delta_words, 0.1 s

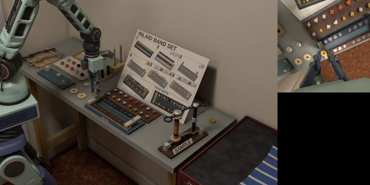R -199 1012 1510, 1 100 -1, 57 -1 -83, 24. Base. Camera 1093, 0 56 83, 100 0 0

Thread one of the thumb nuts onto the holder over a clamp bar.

R left 1 down 1 tipaway 0 close 6 B500500500
